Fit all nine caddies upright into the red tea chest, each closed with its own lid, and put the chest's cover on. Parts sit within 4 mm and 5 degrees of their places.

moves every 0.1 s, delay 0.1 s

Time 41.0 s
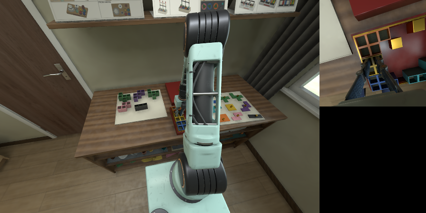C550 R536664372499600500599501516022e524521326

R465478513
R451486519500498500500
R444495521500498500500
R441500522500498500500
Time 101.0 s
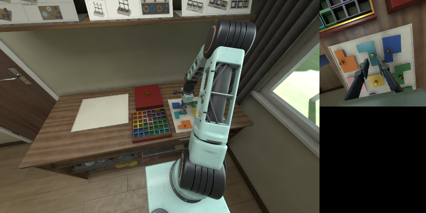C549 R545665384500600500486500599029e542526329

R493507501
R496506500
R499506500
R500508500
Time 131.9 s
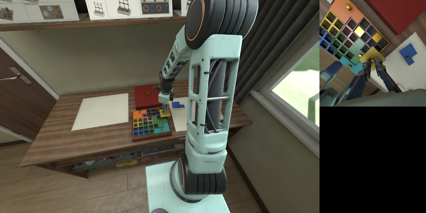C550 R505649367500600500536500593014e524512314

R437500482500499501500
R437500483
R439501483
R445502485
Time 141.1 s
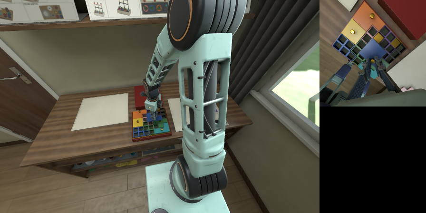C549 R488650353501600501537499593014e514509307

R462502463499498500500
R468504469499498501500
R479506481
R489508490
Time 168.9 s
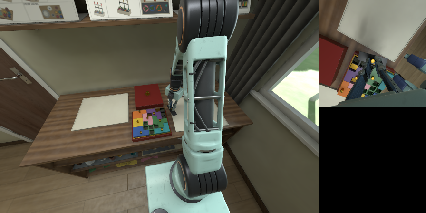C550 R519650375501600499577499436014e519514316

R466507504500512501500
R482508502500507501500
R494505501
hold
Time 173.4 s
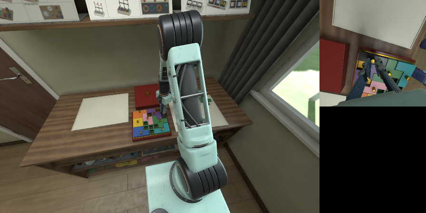C549 R506661377500600500563500423014e509521324

R500501500
hold
hold
hold
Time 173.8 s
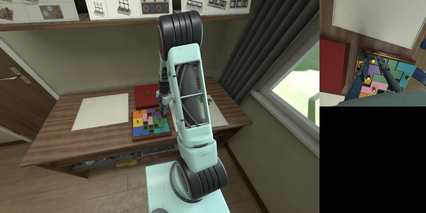C550 R506662377500600500563500423029e509522324

R500489500
R503478501
R519476508
R538482516
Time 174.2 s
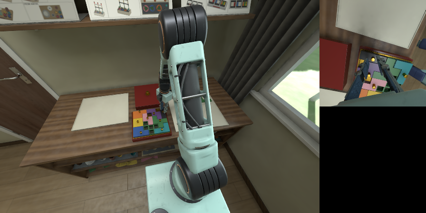C549 R508656378500600500563500423029e510519321

R551493522
R556502524500501500500e529510517
R558506525e530514519
R560506526e530516519
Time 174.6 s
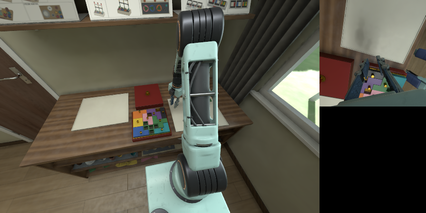C550 R530653387500600500563500422029e520520325

R559506525
R558506525
R558507525501501499500
R558506525
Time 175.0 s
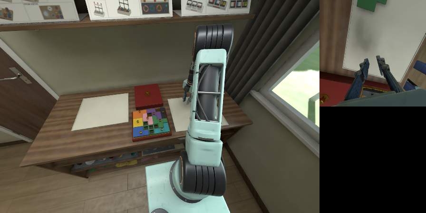C550 R556656398499600499562500422029e534529333

R558506525
R559506526
R558506525
R558506525
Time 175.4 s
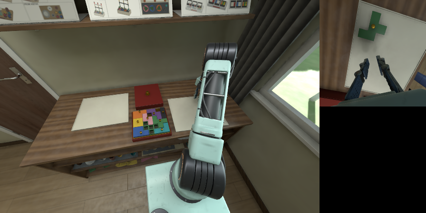C550 R582659409500600499562500421029e547542340

R550507522501501499500
R542508519
R527509513
R515509507
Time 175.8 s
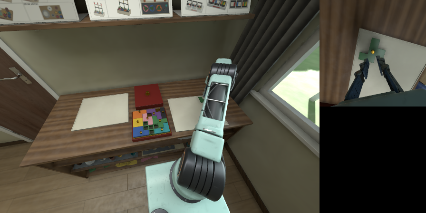C550 R602662417500600499561500421029e560562345

R506505504
hold
hold
R500500500
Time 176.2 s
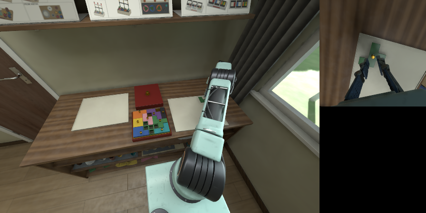C550 R605664419500600500561500421029e563568346

hold
hold
hold
R502507500
R503513500
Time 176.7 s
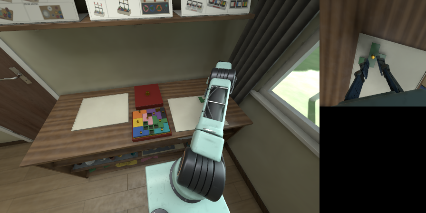C549 R605664419500600500561500421029e563567346

R503517500
R501515501
R500511500
R500506500
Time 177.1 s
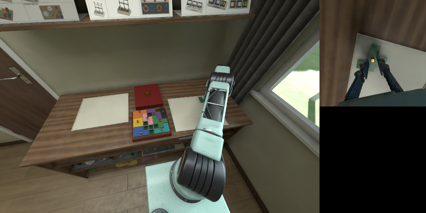C550 R606671419500600500561500421029e564572346

hold
hold
R500500500500500501471
hold
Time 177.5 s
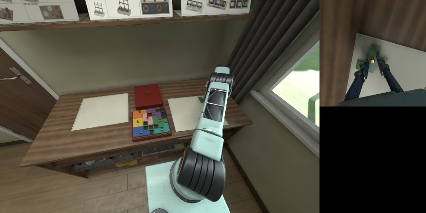C550 R606672418500600500561500421029e564573346

hold
hold
hold
hold
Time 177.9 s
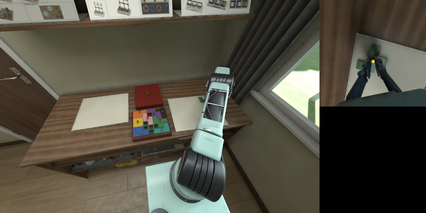C550 R606672418499600500561500421014e564574346

hold
hold
R500489500
R500477500
R499465500
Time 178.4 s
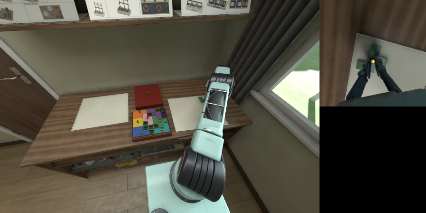C550 R606671418499600500561501421014e564572346

R497460498
R489459493
R477467485
R462480477499499500500
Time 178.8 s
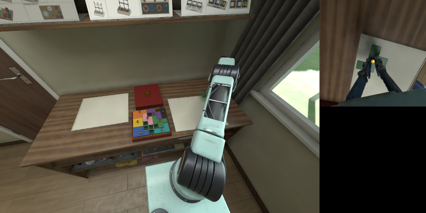C550 R604654417499600501561501421014e561560344

R452494470499499500500
R447500467
R446501466
R447501466
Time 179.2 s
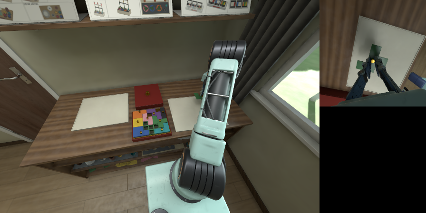C550 R584649406500600501562501421014e549537336

R447501466499499501500
R446500466
R447500467
R447501467
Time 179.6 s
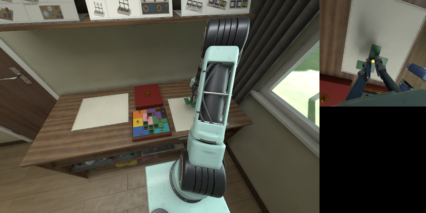C549 R561649391500600501563501422014e536523327

R447500467
R447500467
R447500468499499501500
R447500468
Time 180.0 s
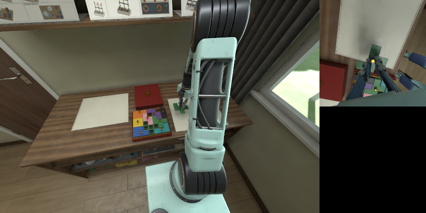C549 R537649377500600501563501422014e525515318

R447500467
R447500467
R448500468
R447500467499499501500
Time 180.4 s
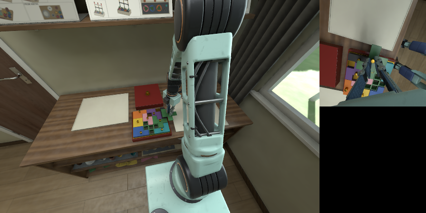C549 R514649363500600501563501423014e516510308

R448500468
R453502471
R462504477
R474507484
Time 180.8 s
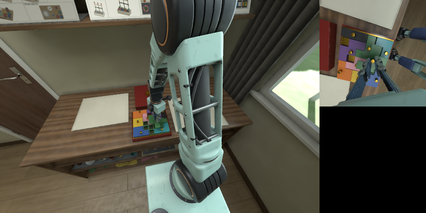C549 R492650350500600500564500423014e507508301

R486508491
R495505497
hold
R500500500
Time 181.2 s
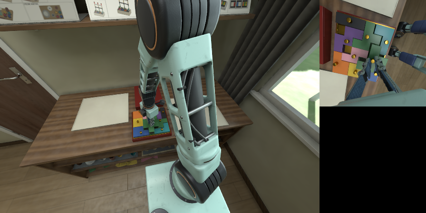C550 R484652345500600500564500423014e503508301

hold
hold
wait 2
R500510502
R499519503
